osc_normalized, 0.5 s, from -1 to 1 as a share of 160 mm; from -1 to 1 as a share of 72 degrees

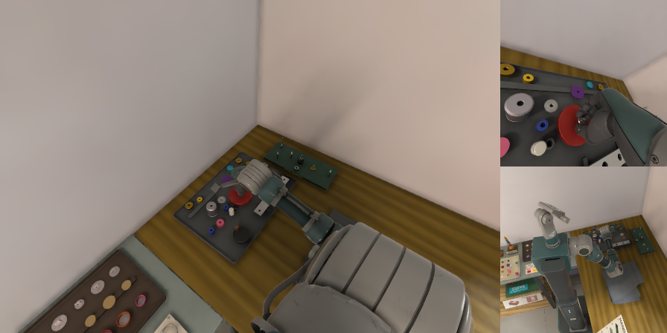R 455 -368 37, 0 -1 -100, 89 -46 0, 6, tips 15 34 124, 24 57 126, 6 53 124, -10 40 59, -21 40 54. Base. Head -46 48. Camera 107 -61 683, 47 -48 -75, -72 -70 0

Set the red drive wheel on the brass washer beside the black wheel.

[-0.044, -0.098, 0.491, 0.000, 0.000, 0.000, 1.00, 0.009, 0.026, -0.008, -0.002, -0.018, -0.011, 0.001, -0.008, -0.007, -0.006, 0.004, -0.002, -0.001, 0.001, -0.007, 0.000, 0.000, 0.000, 0.000, 0.000]
